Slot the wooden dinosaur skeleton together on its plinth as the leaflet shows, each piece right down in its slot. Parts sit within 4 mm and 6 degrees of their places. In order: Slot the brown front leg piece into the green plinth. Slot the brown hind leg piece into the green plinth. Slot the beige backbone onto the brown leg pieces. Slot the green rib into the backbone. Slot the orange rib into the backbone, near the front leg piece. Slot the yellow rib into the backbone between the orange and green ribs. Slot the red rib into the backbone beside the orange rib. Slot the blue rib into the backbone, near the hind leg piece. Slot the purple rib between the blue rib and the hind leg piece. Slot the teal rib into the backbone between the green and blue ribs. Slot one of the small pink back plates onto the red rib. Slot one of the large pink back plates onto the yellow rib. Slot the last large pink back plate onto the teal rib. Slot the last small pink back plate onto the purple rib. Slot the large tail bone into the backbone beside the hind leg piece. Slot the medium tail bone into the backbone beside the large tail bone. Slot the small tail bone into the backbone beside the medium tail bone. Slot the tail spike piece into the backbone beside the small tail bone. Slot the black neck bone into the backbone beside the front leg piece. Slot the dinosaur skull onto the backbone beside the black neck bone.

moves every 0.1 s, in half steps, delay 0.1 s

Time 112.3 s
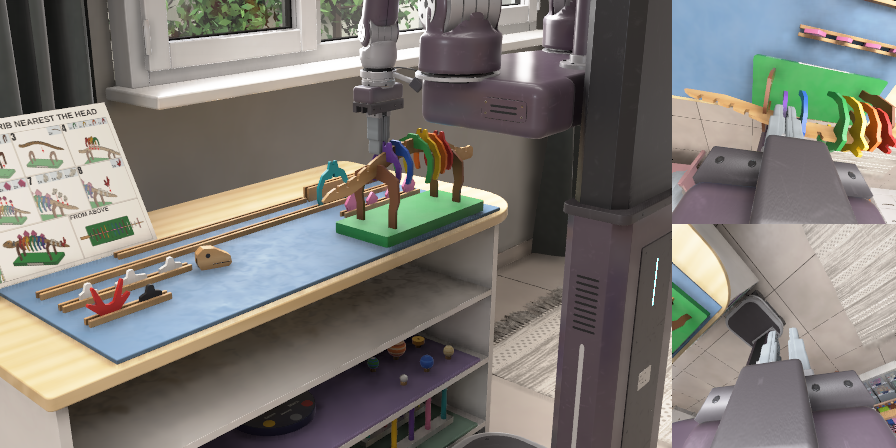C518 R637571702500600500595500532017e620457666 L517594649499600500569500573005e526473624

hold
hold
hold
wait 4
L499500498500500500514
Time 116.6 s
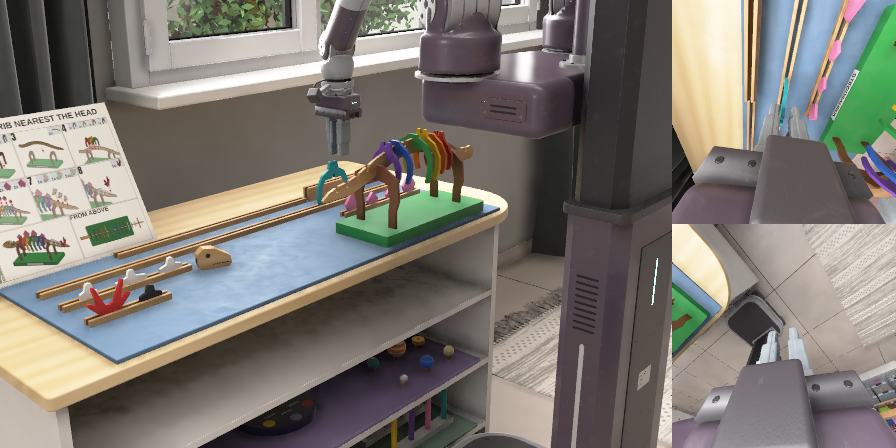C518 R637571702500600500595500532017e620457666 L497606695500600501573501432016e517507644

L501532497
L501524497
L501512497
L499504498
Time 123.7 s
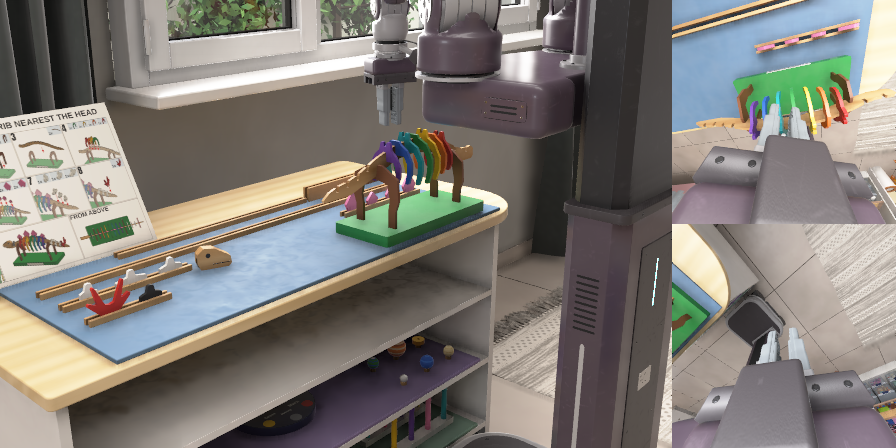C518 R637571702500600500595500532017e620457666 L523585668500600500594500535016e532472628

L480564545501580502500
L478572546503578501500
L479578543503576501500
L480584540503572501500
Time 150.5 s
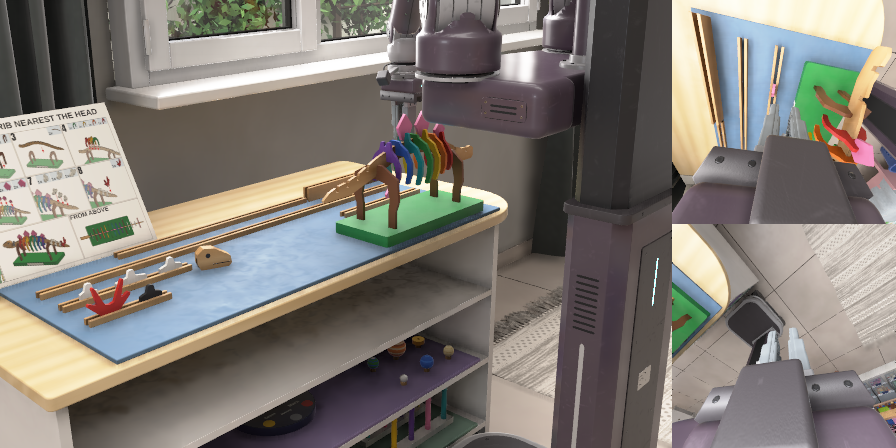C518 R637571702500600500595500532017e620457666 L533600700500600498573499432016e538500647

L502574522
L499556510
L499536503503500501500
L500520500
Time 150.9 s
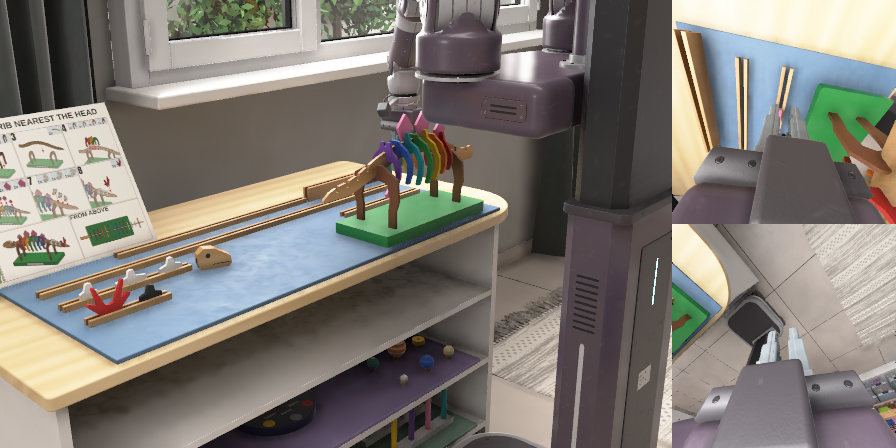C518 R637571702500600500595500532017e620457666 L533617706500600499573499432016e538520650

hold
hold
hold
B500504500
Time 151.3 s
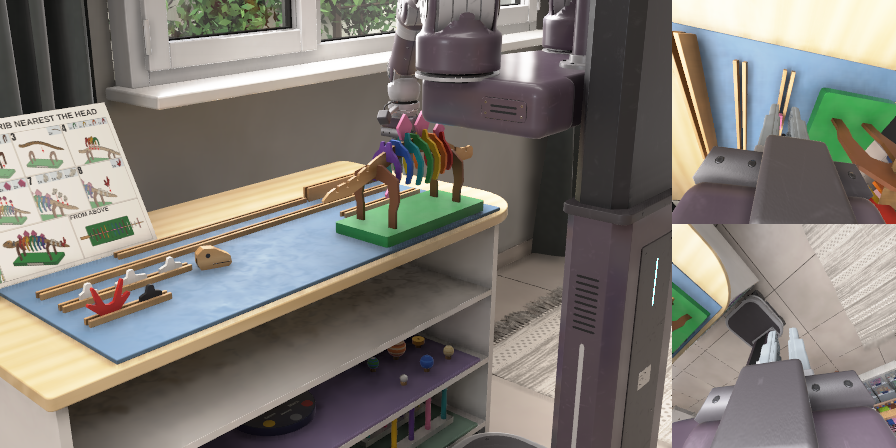C518 R637571702500600500595500532017e620457666 L533620707500600500573500432016e538522650

B500515500
B500527500
B500529500
B500520500
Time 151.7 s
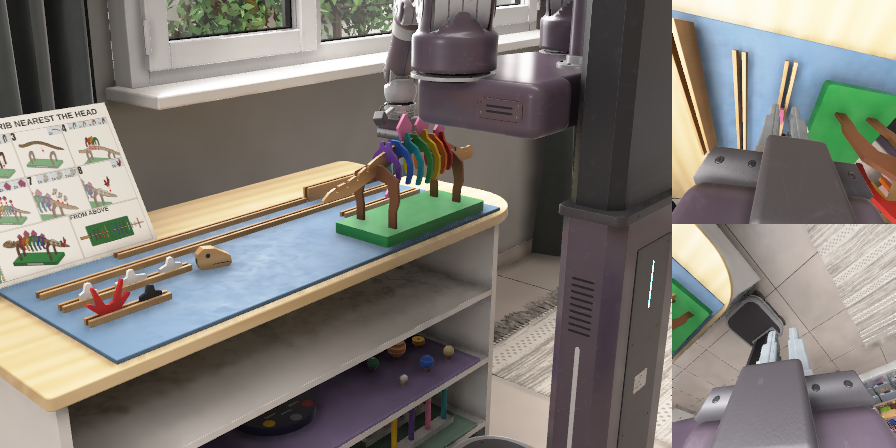C518 R633572698500600500595500532017e616457661 L529620703500600499573500432016e534522646

hold
hold
hold
L502498499
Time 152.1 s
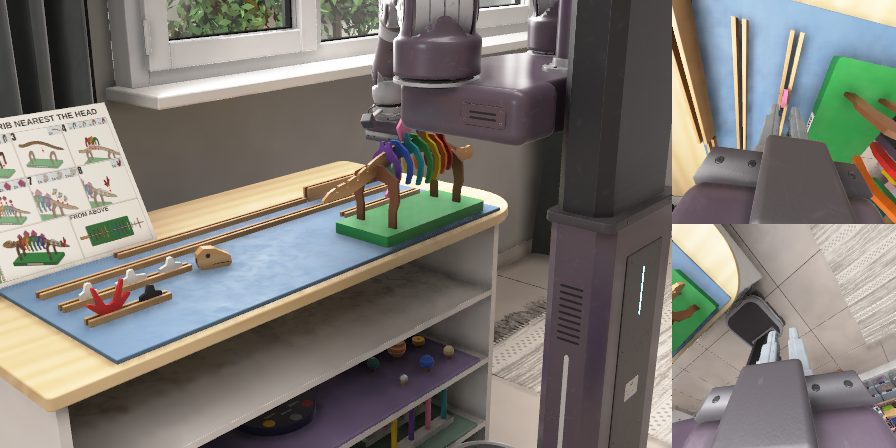C518 R629571693500600500595500532017e613457658 L525620698500600500573500432016e530522642

hold
hold
hold
hold
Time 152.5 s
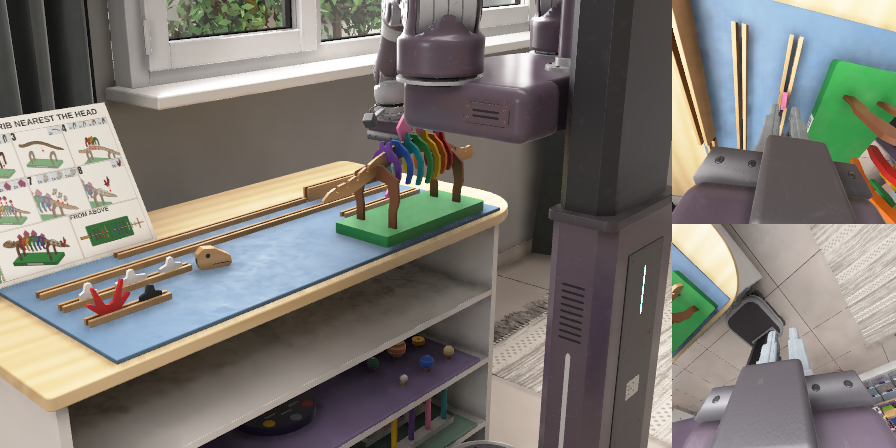C518 R629571693500600500595500532017e612457658 L525620698500600500573500432016e530522642

hold
hold
L498504497
L499510498503500501500
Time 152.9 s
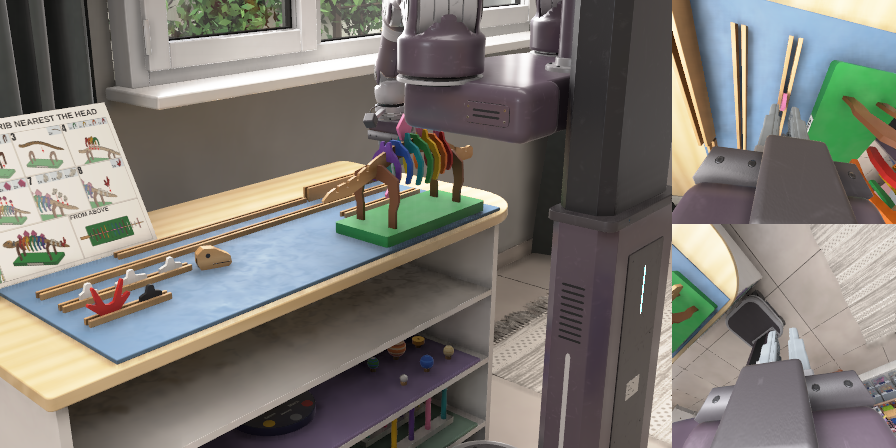C518 R629571694500600500595500532017e613457658 L526620698500600500573500432016e530522642

hold
hold
L501498497
hold
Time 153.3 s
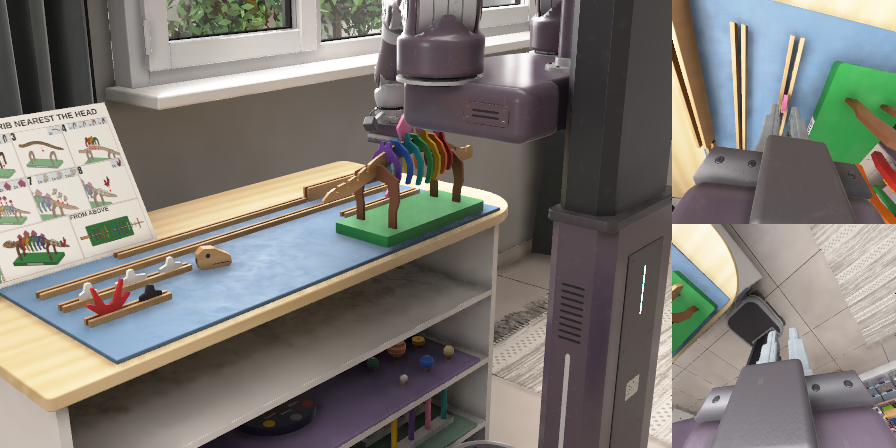C518 R629571694500600500595500532017e613457658 L525621699500600501573501432016e531523642

hold
hold
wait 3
L500496496
hold
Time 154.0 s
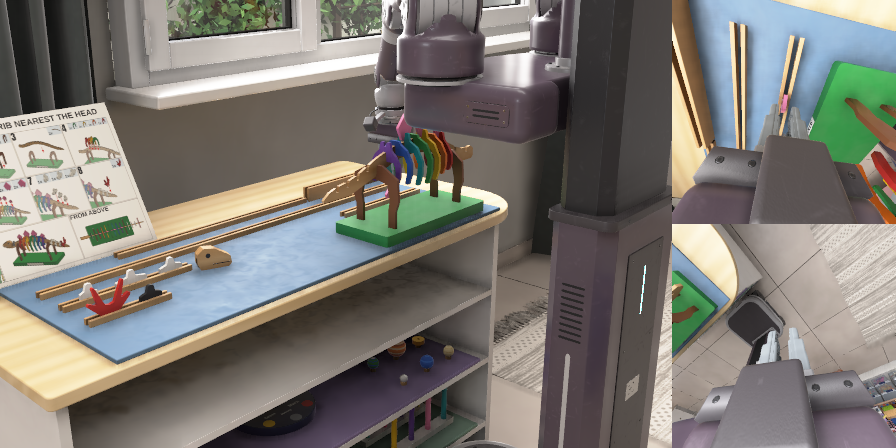C518 R629571694500600500595500532017e613457658 L525621698500600501573501432016e531523642

hold
hold
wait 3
L499512498
L499526498
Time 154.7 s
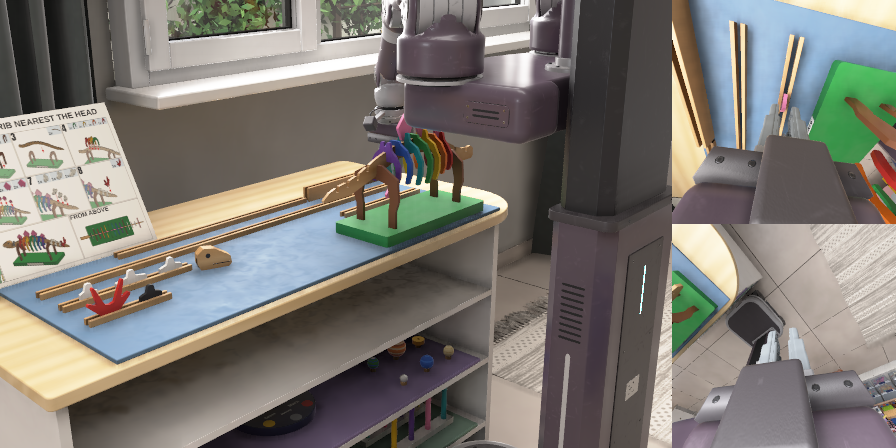C518 R629571694500600500595500532017e613457658 L525621698500600501573501432016e530523642

L500528500
L500524500
L501518497
L501512497
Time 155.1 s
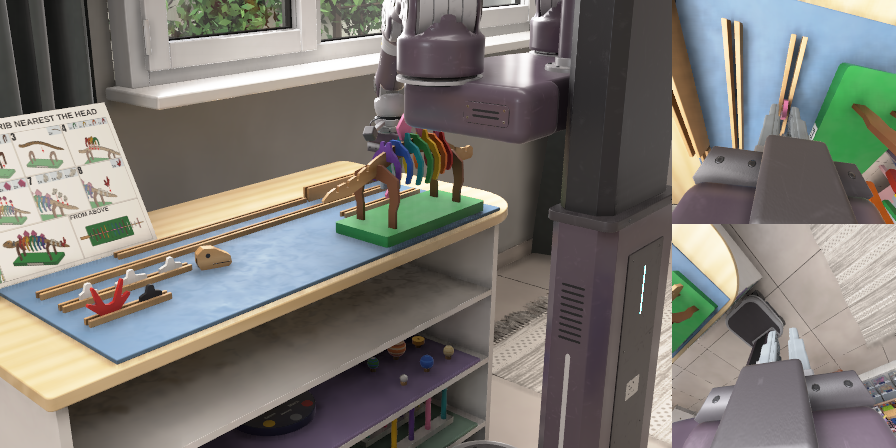C518 R629571694500600500595500532017e613457658 L525627698500600500573500432016e530530642

hold
hold
hold
hold
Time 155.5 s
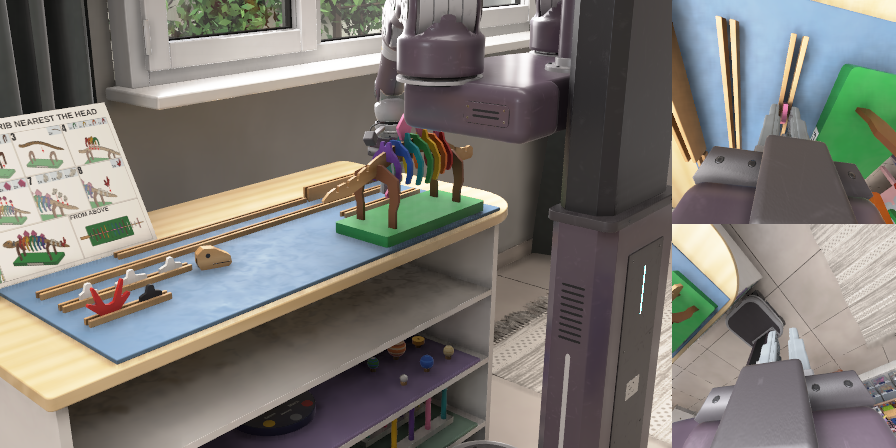C518 R629571694500600500595500532017e613457658 L525629698500600501573501432016e531531642

L499498498500500500484
hold
hold
hold
hold
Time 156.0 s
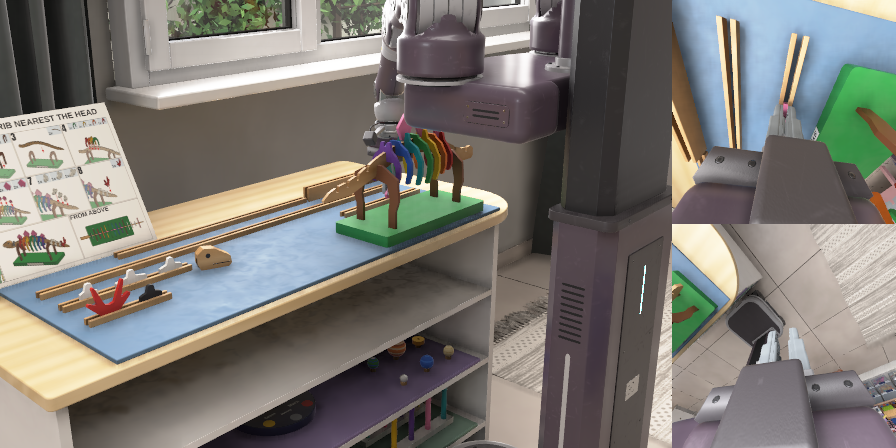C518 R629571694500600500595500532017e613457658 L525629698500600501573501432005e530532642

hold
L501474497
L501448495
L498420480
L496402463500500500500
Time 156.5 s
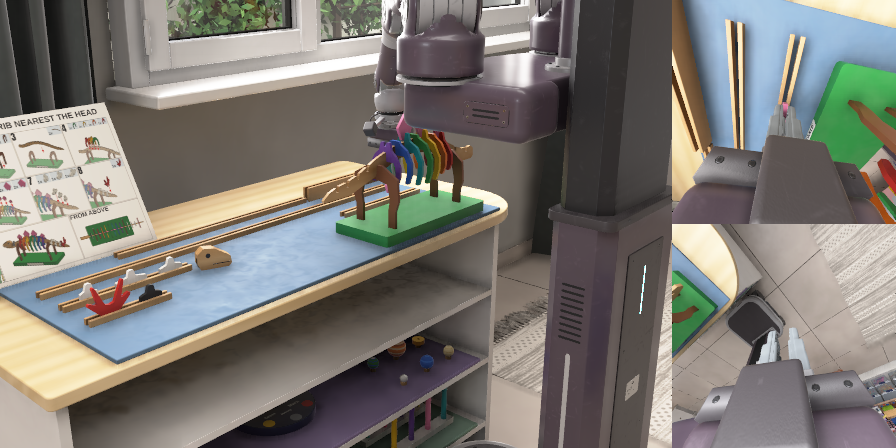C518 R629571694500600500595500532017e613457658 L525622698500600501573501432005e530525642

L498392445
L497390432
L493394422
L493400415
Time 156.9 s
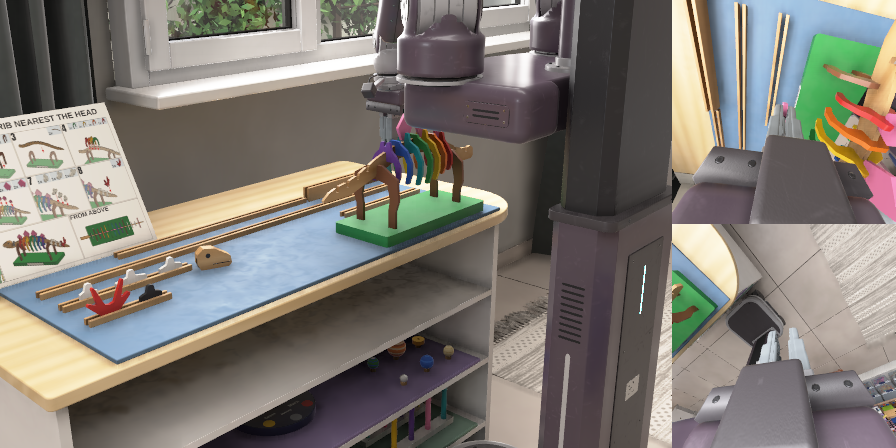C518 R629571694500600500595500532017e613457658 L524599686500600503573502432005e530497636

L494406408
L492412405
L491424400495500499500
L493438399
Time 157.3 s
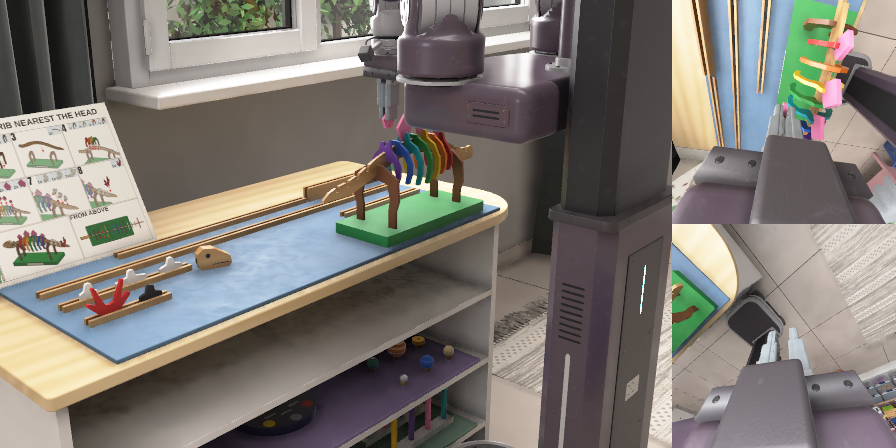C518 R629571694500600500595500532017e613457658 L523579666500600503573502432005e529473621

L494466408
L493496422
L495526445
L497544467
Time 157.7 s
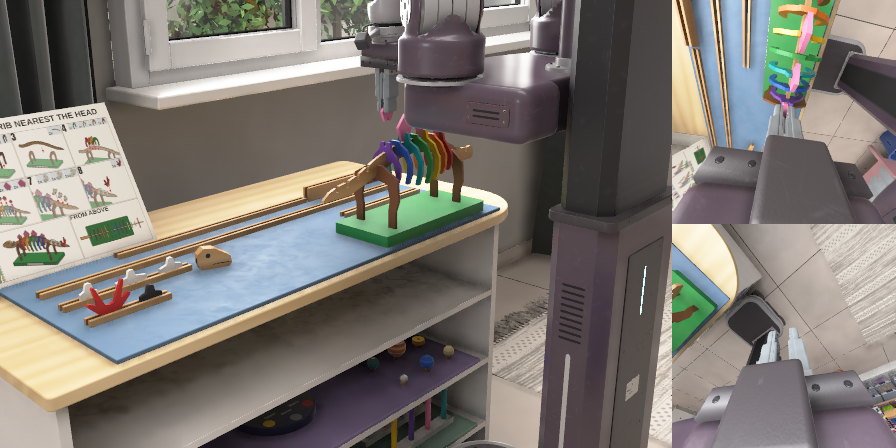C518 R629571694500600500595500532017e613457658 L521574648500600501573501432005e529462608

L498540485498500501500
L499526494
L500510496
hold
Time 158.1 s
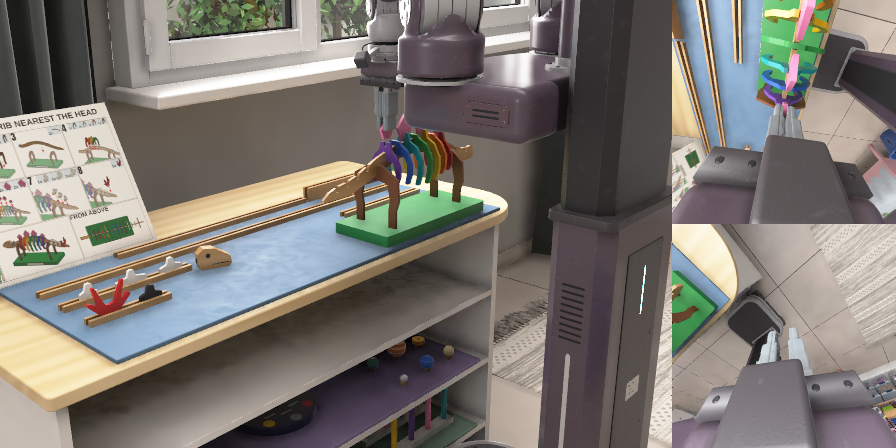C518 R629571694500600500595500532017e613457658 L521582646500600500573500432005e528465610

hold
hold
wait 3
L499500498502500499500
L497502499505500497500
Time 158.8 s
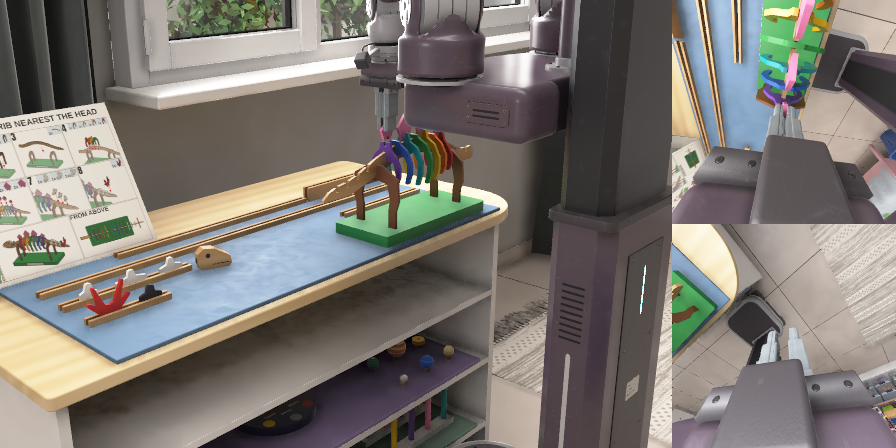C518 R629571694500600500595500532017e613457658 L521582645500600500573500432005e528465610

L496506500
L497508499
L499508498
L501508497
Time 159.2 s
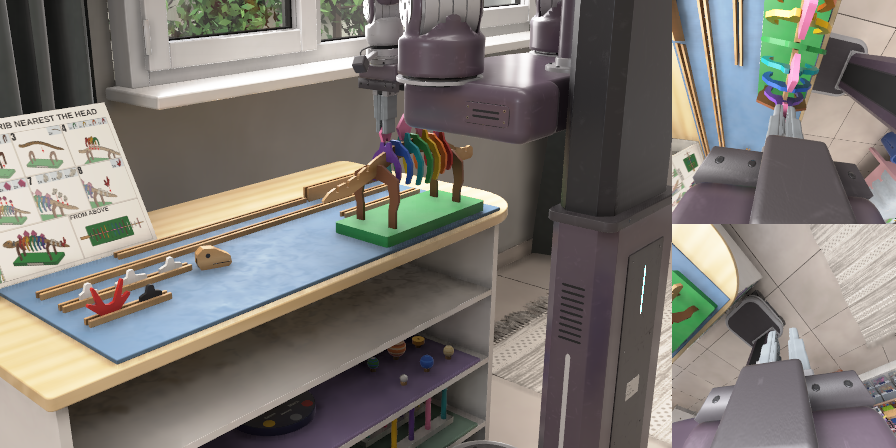C518 R629571694500600500595500532017e613457658 L521584646501600502573500432005e527466611

L499508498
L499508498
L499508498
L499510498
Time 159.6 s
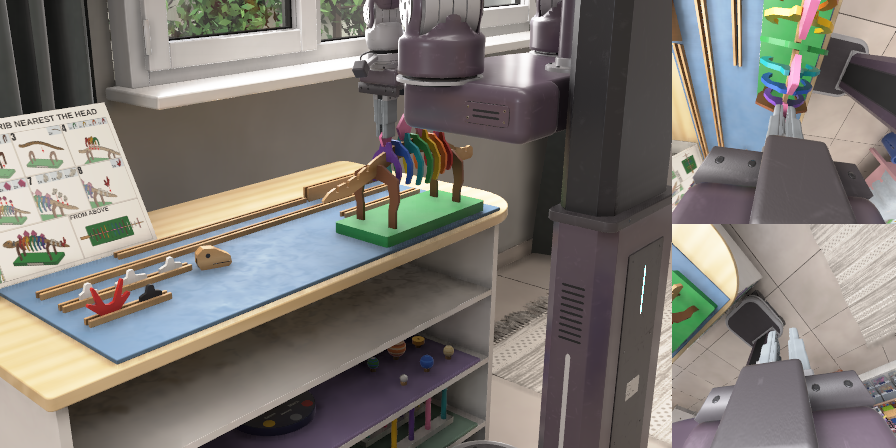C518 R629571694500600500595500532017e613457658 L521586646501600502573500432005e527468612

L499508498
hold
hold
L500500496502500499515
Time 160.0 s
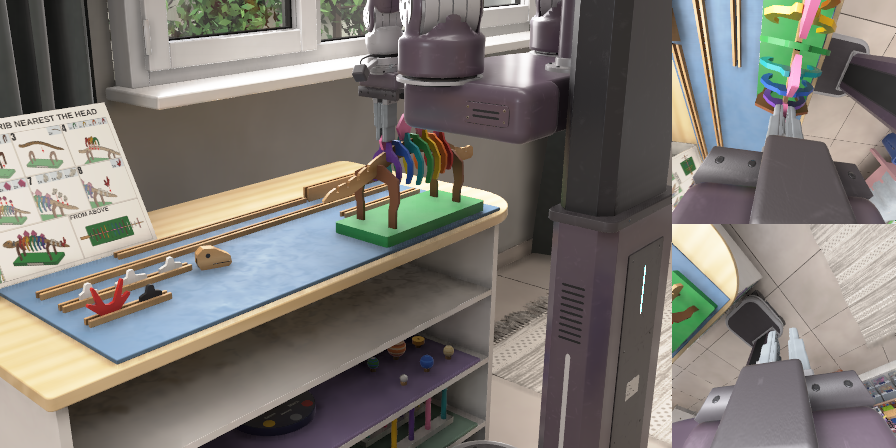C518 R629571694500600500595500532017e613457658 L521587646501600502573501432005e527469613

L499500498502500499511
L499500498
hold
hold
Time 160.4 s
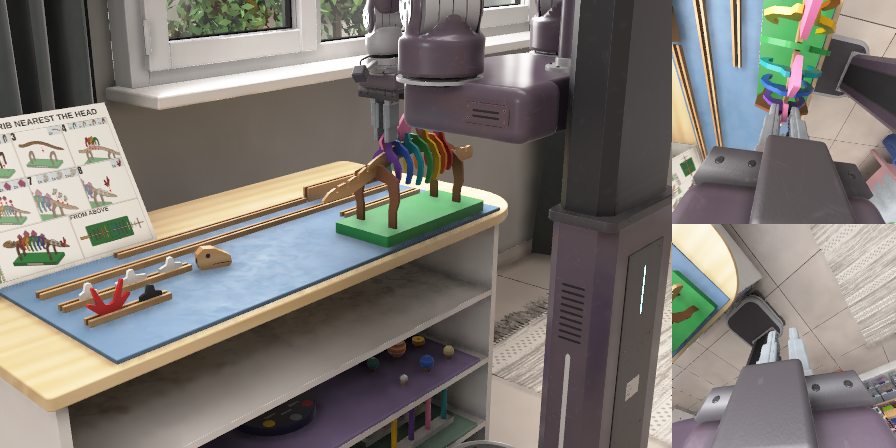C518 R629571694500600500595500532017e613457658 L521587646502600503573501432016e527469613

hold
L499494498
L499480498
L497464495
L486462488
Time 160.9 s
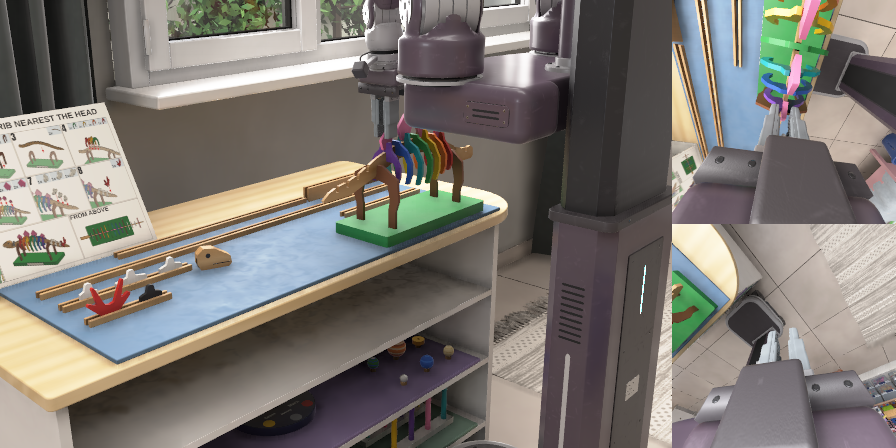C518 R629571694500600500595500532017e613457658 L521584646502600503573501432016e527467612

L471470478
L443484464
L421498447498500501500
L407510439
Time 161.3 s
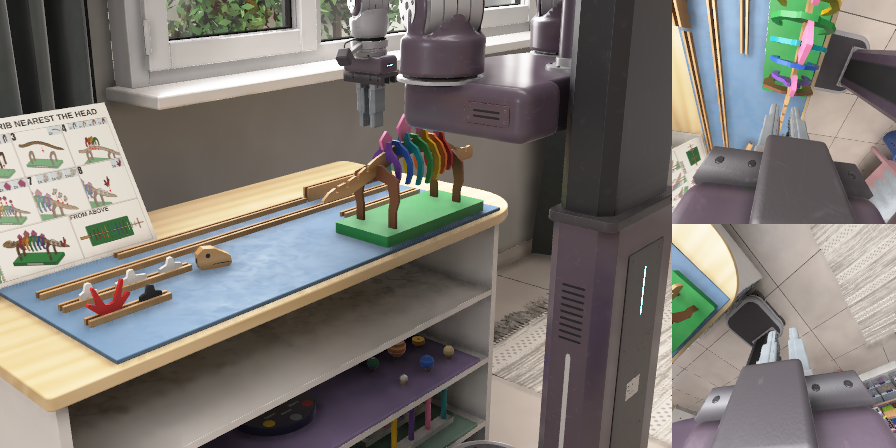C518 R629571694500600500595500532017e613457658 L511579640502600503573501432016e524463605

L403516435
L402520433
L402524433
L403528435
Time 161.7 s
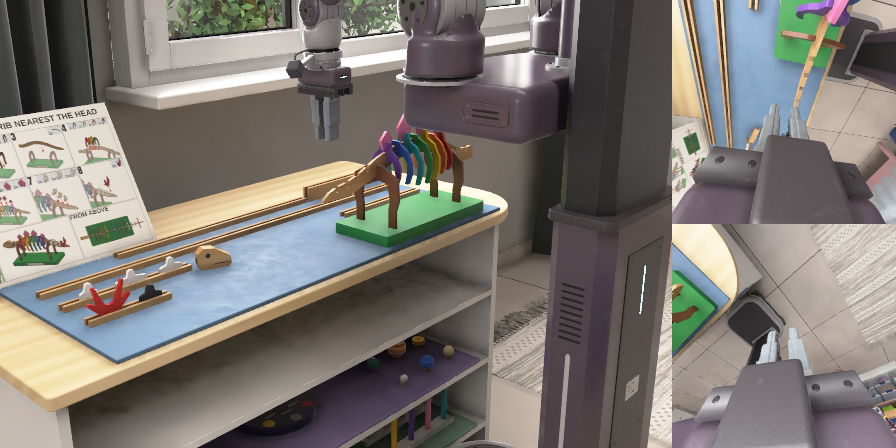C518 R629571694500600500595500532017e613457658 L490583626502600503573500432016e511464600

L403530435498500504500
L403532435
L403532435
L403534435
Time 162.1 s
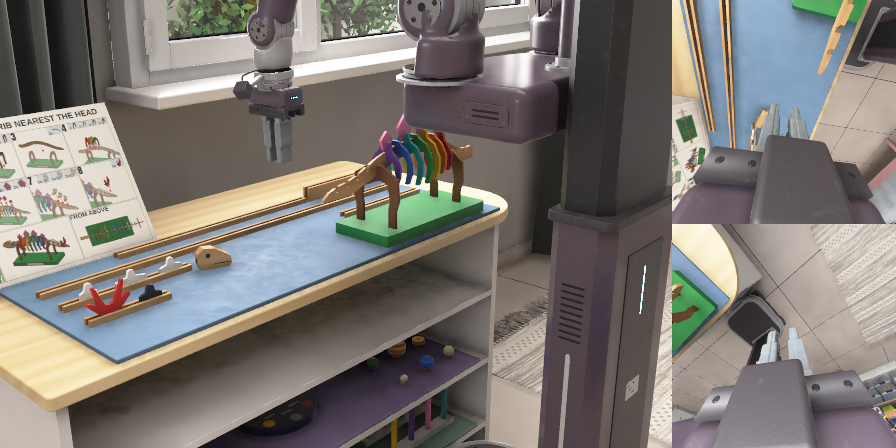C518 R629571694500600500595500532017e613457658 L469590612502600502573500432016e496470594

L404536437
L404538437
L404540437498500504500
L406542437
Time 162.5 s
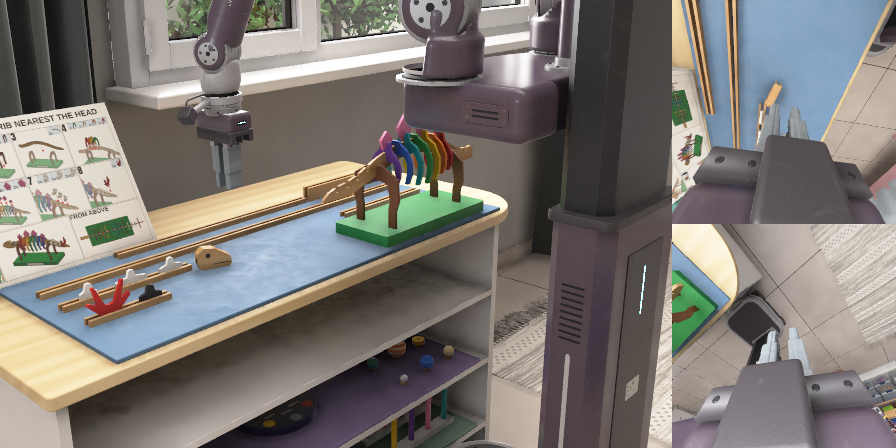C518 R629571694500600500595500532017e613457658 L447598598502600502573500432016e482480586

L406544437
L406546437
L408548441
L416550445
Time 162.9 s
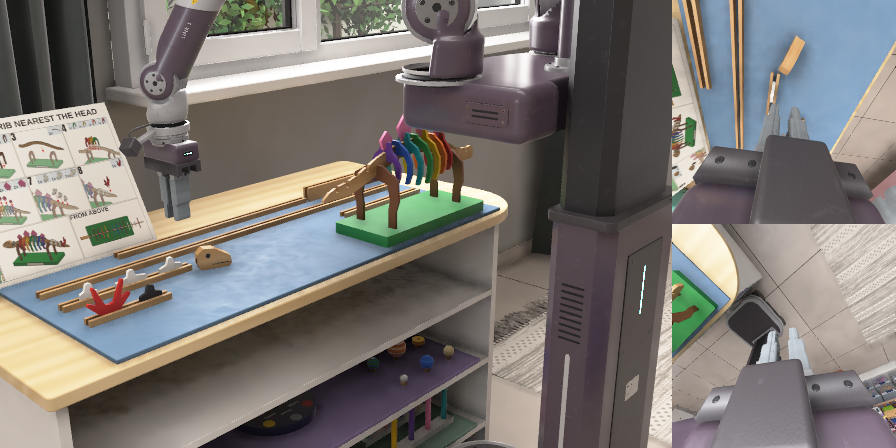C518 R629571694500600500595500532017e613457658 L427608585501600501573500432016e470494577

L428550450499500505500
L444546461
L461540474
L477530486
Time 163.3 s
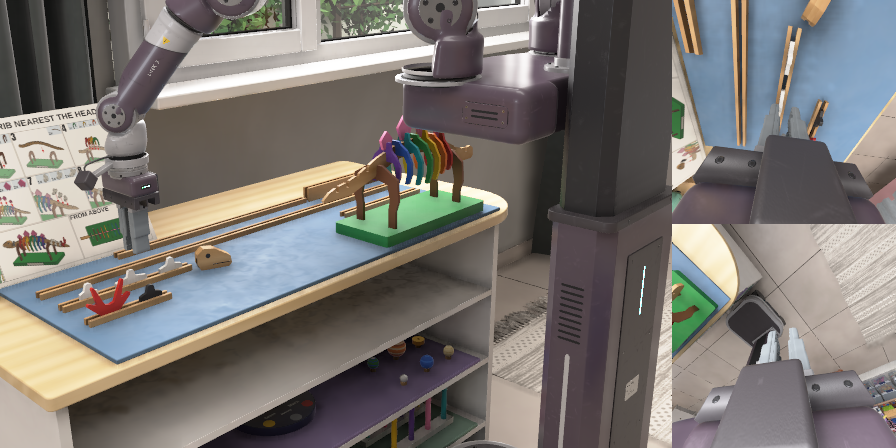C518 R629571693500600500595500532017e613457658 L412618575500600501573500432016e463512571

L489520493
L496510498
hold
hold
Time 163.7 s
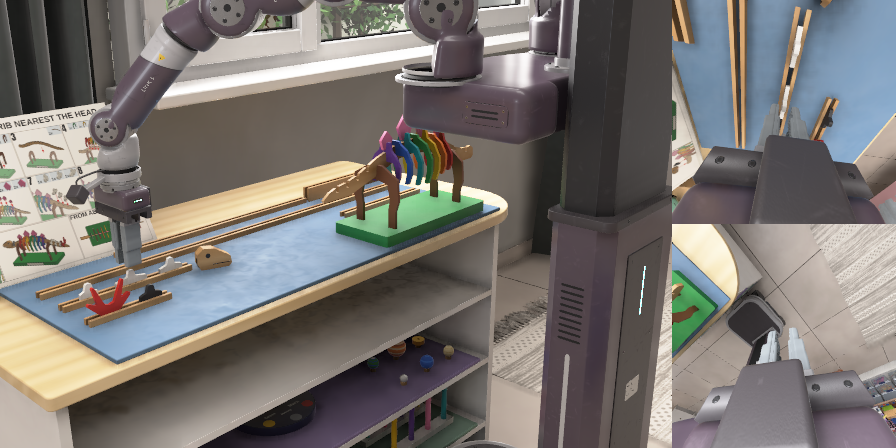C518 R629571694500600500595500532017e613457658 L410622574500600500573501432016e461519570

hold
L502498499
hold
L503498501
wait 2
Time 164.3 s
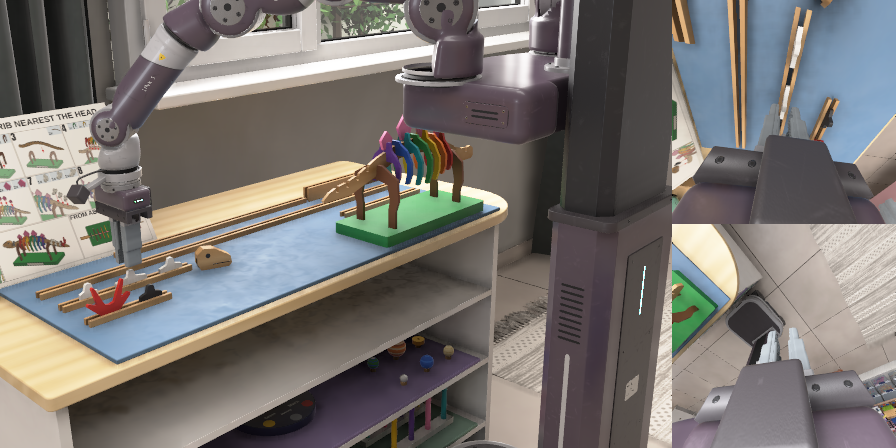C518 R629571694500600500595500532017e613457658 L410622574499600500573501432016e461519570

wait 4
L502510499
L503522498
L502522499
L502514499
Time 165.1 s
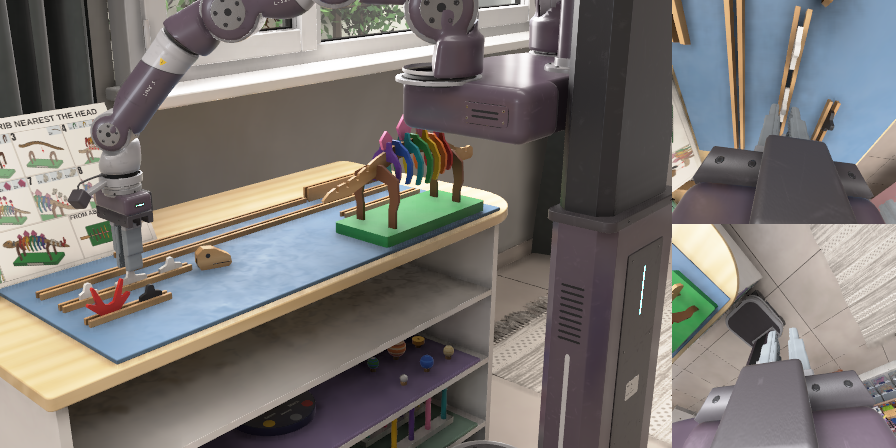C518 R629571694500600500595500532017e613457658 L410625574499600500573501432016e461521570

hold
hold
hold
L502498499500500500484
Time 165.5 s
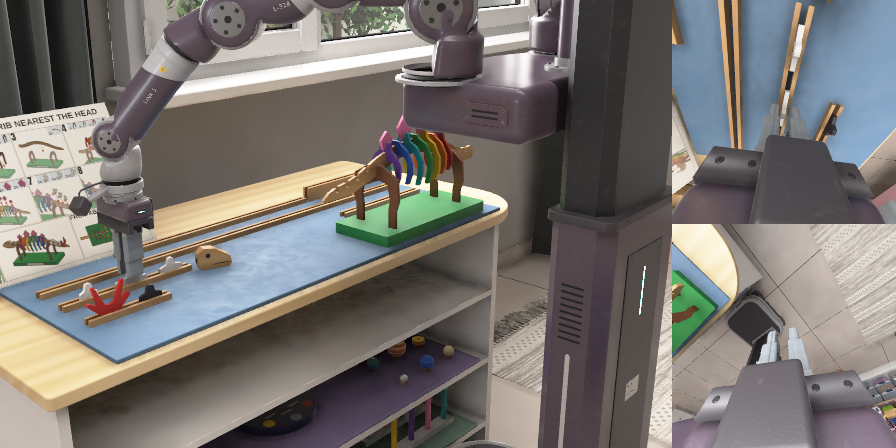C518 R629571694500600500595500532017e613457658 L410627574499600500573501432016e461523570

hold
hold
hold
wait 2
L504478502500498500500
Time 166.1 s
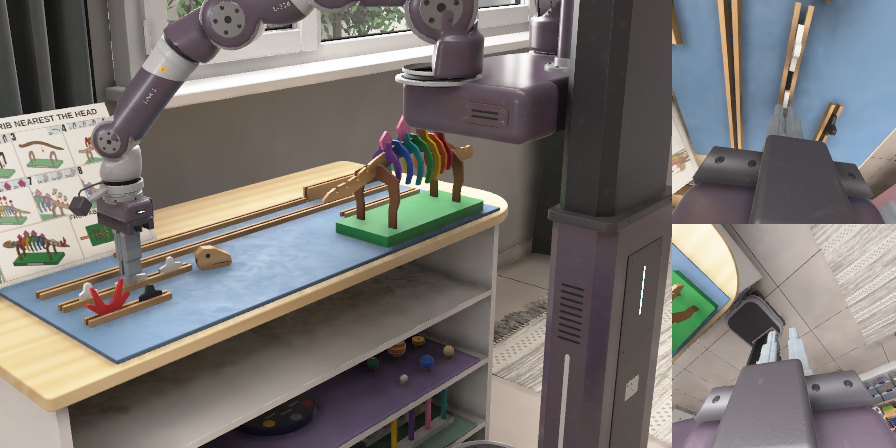C518 R629571694500600500595500532017e613457658 L410627573499600500573501432005e461523570

L509458507500496500500
L531444516500488500500
L556438532499476498500
L579438546499466498500
